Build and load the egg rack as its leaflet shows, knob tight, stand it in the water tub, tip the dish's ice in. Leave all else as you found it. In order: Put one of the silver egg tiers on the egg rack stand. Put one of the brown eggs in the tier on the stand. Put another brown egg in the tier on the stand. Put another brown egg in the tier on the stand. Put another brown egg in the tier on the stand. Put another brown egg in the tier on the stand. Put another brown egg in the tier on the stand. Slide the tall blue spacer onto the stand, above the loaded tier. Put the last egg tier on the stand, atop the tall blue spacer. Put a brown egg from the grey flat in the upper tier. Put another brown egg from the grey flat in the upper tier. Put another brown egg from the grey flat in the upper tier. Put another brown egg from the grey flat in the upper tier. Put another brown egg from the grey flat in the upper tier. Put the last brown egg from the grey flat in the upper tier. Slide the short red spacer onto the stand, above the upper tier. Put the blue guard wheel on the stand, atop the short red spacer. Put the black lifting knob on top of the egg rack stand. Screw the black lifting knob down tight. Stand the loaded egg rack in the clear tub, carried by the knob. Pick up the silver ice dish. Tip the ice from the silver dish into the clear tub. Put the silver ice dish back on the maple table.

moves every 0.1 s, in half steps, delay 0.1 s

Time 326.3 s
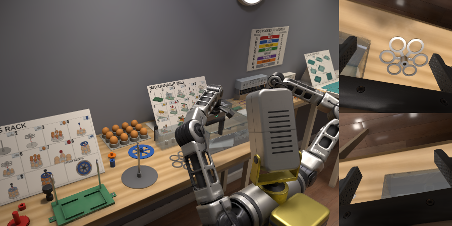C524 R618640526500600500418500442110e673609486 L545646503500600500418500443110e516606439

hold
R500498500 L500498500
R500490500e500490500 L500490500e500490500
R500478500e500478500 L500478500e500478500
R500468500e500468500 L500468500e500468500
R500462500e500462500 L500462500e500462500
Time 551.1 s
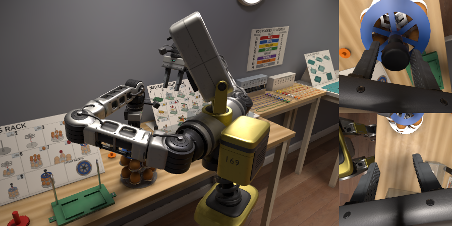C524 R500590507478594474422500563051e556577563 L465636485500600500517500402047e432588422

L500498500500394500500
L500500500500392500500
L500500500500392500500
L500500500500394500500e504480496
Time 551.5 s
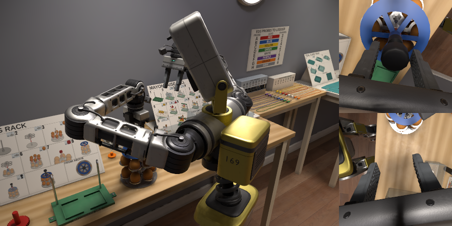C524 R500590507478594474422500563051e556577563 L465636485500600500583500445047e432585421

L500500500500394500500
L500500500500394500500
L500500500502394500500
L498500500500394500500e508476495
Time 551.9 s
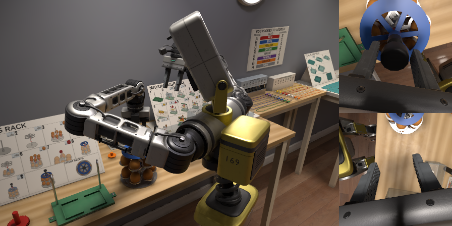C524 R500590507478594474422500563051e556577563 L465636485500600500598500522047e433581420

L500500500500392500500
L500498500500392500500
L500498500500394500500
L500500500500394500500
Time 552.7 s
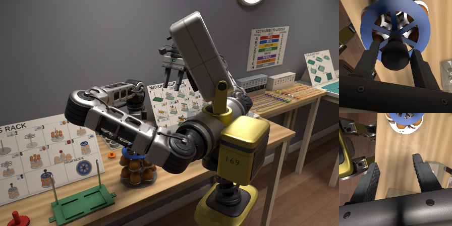C524 R500590507478594474422500563051e556577563 L465636485500600500474500597047e436573419

L500500500500400500500
L500500500500438500500
L500500500500478500500
hold
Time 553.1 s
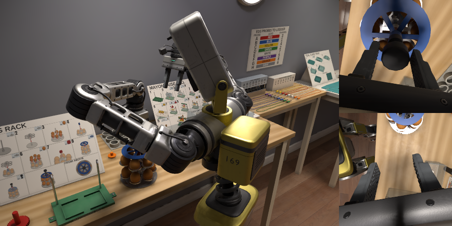C524 R500590507478594474422500563051e556577563 L465636485500600500432500574047e438569419

hold
L500500500500502500460
L500500500500500500460
L500500500500500500460
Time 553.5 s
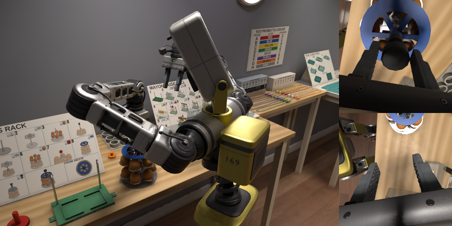C524 R500590507478594474422500563051e556577563 L465636485500600500432500574036e438569419

L500500500500500500490
L500500500500508500490
L500500500500546500490
L500500500500586500500
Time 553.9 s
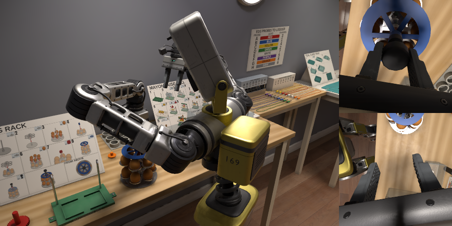C524 R500590507478594474422500563051e556577563 L465636485500600500444500583036e438570419

L500500500500602500500
L500500500500606500500
L500500500500606500500
L500500500500606500500
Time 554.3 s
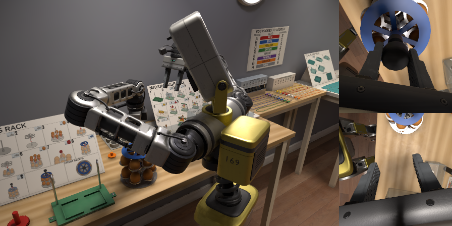C524 R500590507478594474422500563051e556577563 L465636485500600500519500598036e435575420

L500500500500608500500e494516503
L500500500500608500500
L500500500500606500500
L500500500500606500500
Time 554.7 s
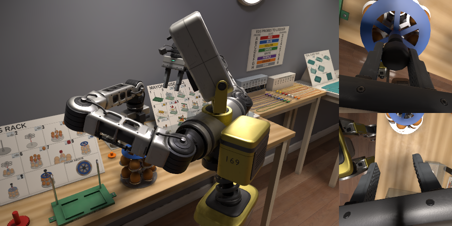C524 R500590507478594474422500563051e556577563 L465636485500600500584500554036e434580420

L500500500500606500500
L500500502500606500500
L500500502500608502500e498510504
L500498502500608502500
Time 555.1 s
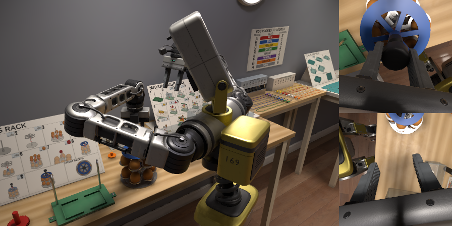C524 R500590507478594474422500563051e556577563 L465636485500600500597500477036e433584421

L500498502500606500500
L500498502500606500500
L502498500500608500500
L502498500500608500500e498510502
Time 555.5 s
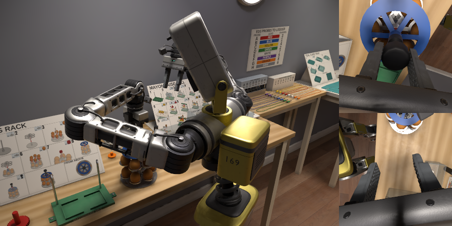C524 R500590507478594474422500563051e556578563 L465636485500600500551500414036e432587422

L502498500500606500500
L502498500500606500500
L502498500500608500500
L502498500500608500500
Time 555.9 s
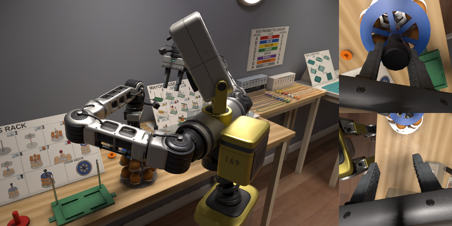C524 R500590507478594474422500563051e556578563 L465636485499600500473500404036e431590422

L502498500500606500500e498508500
L502498500500606498500
L502498500500608498500
L502498500500608500500
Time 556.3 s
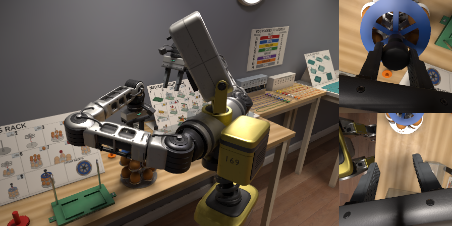C524 R500590507478594474422500563051e556577563 L465636485500600500412500453036e431593423

L502498500500606500500
L502498500500600500511
L500498500500562500500
L500498500500522500500
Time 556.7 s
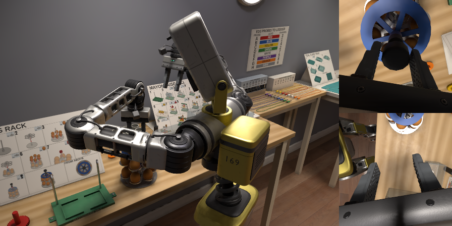C524 R500590507478594474422500563051e556577563 L465636485500600500402499518047e431596423

hold
hold
hold
L500500500500454500500e499488494
L500500500500410500500
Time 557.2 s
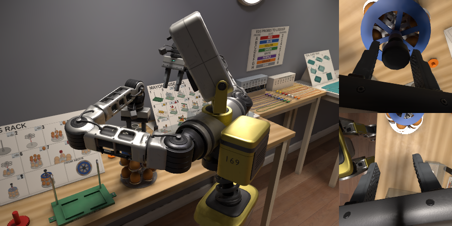C524 R500590507478594474422500563051e556578563 L465636485500600500401500515047e431595423

L500500498500394500500
L500500500500394498500
L500500500500394498500
L500500500500392500500e502482496
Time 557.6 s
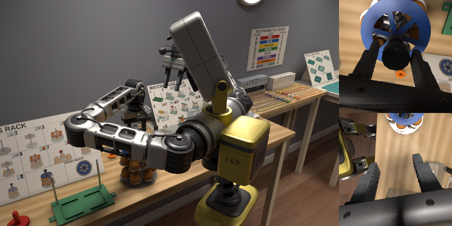C524 R500590507478594474422500563051e556578563 L465636485500600500420500441047e431593423

L500500500500392500500
L500500500500394500500
L500500500500394500500
L500500500500394500500
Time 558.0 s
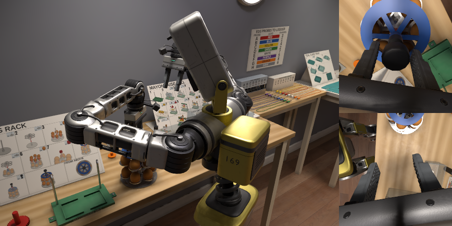C524 R500590507478594474422500563051e556577563 L465636485500600500487500401047e431589422

L500500500500394500500
L500500500500394500500e504480496
L500500500500392500500
L500500500500392500500
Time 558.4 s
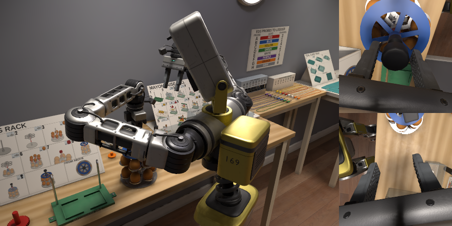C524 R500590507478594474422500563051e556577563 L465636485500600500563500422047e432586421

L500500500500394500500
L500498500500394500500
L500500500500394500500e506478495
L500500500500394502500
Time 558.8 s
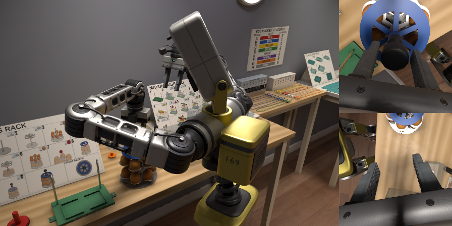C524 R500590507478594474422500563051e556578563 L465636485500600500600500492047e433582421

L500500500500394502500
L500500500500394500500
L500500500500392500500
L500500500500392500500
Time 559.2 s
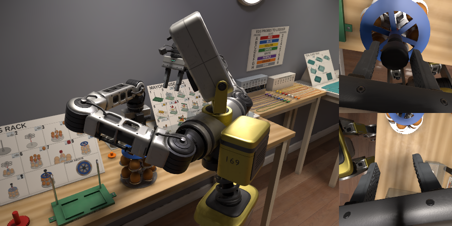C524 R500590507478594474422500563051e556578563 L465636485500600500575500566047e434578420

L500500500502394500500e508476495
L500500500500394500500
L500498500500394500500
L500500500500394500500
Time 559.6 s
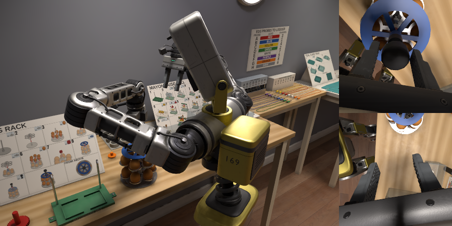C524 R500590507478594474422500563051e556577563 L465636485500600500504500600047e436574420

L500500500500394500500
L500500500500400500500
L500500500500438500500
L500500500500478500500
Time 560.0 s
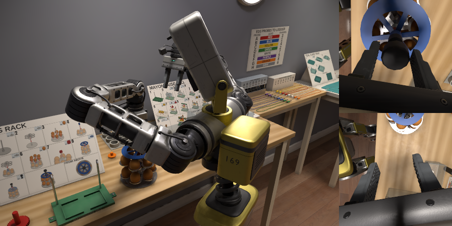C524 R500590507478594474422500563051e556577563 L465636485500600500435500576047e437570419

hold
hold
L500500500500502500460
L500500500500500500460
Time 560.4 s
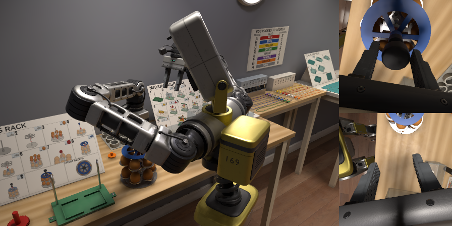C524 R500590507478594474422500563051e556577563 L465636485500600500432500574047e437570419

L500500500500500500463
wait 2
L500504500
L500510500500508500500
L500510500500544500500e496508498
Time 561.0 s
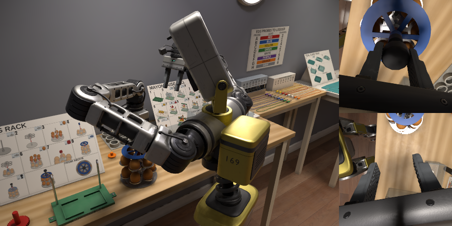C524 R500590507478594474422500563051e556577563 L465636485500600500433500574036e437570420

L500510500500584500500e494516501
L500510500500602500500
L500510500500604500500
L500510500500606500500
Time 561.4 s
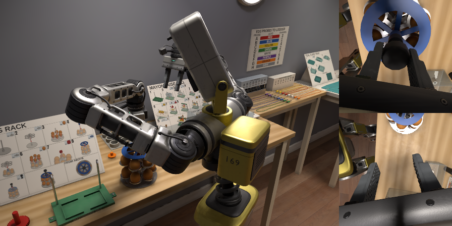C524 R500590507478594474422500563051e556578563 L465636485500600500487500599036e436574420

L500510500500606500500
L500510500500606500500
L500510500500606500500e492520503
L500510500500606500500e494518503
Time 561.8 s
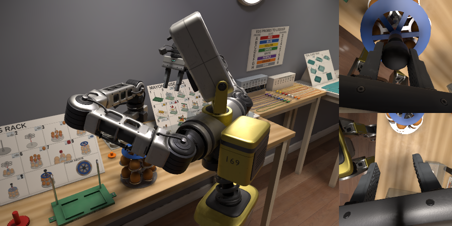C524 R500590507478594474422500563051e556577563 L465636485500600500561500579036e434578420

L500510500500606500500e494520503
L500510502498608500500e494520505
L500510502498608500500
L500510502500606500500
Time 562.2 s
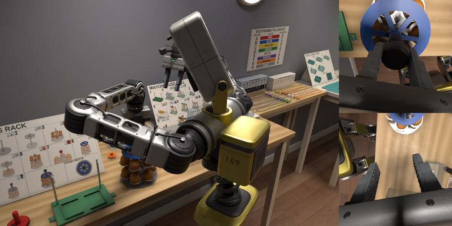C524 R500590507478594474422500563051e556578563 L465636485500600500599500511036e433582421

L500510502500606500500
L500510502500606500500
L500510502500606500500
L502510502500606500500e496516502
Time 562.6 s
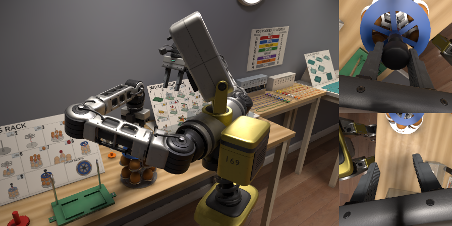C524 R500590507478594474422500563051e556578563 L465636485500600500578500438036e432586421

L502510502500606500500e498512504
L502510500500606500500
L502510500500606500500
L502510500500606500500
